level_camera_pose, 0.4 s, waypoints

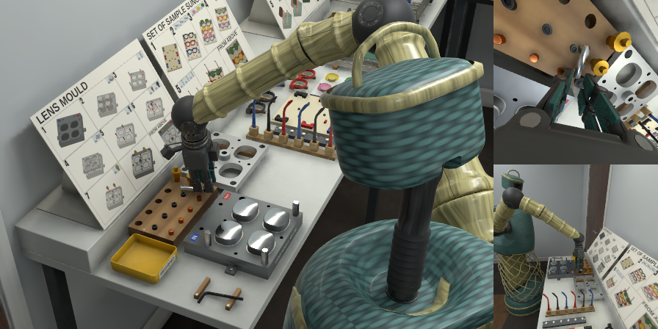R -111 1042 1359, 8 97 21, 13 -22 97, 20. Base. Camera 1115, 0 59 81, 100 1 0
R472760590508597521513478597020 B500500500

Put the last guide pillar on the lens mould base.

R473764591508598521512478597020
